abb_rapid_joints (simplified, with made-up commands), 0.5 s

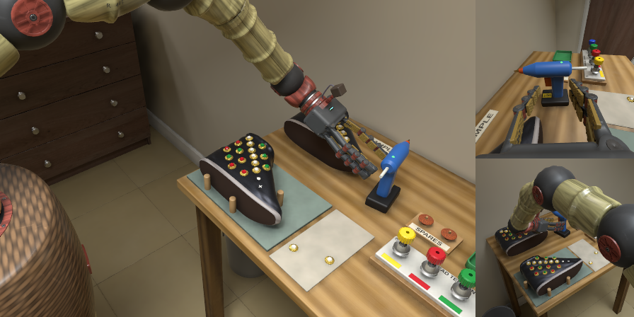R joints -11 63 16 60 -80 61 -46, 851 -91 103, 35 -82 -46, -92 -39 0, 66. Torso joints 265. Camera 226 -577 694, 38 68 -63, 88 -48 0
MoveAbsJ [-10.5,62.8,15.8,60.3,-80.0,61.5,-46.0], v10, fine, tool0;
g_MoveTo 66.3;
Set_torso [264.8];

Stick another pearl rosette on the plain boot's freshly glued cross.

MoveAbsJ [-4.2,47.9,18.7,76.5,-67.8,43.5,-55.5], v200, fine, tool0;
g_MoveTo 24.7;
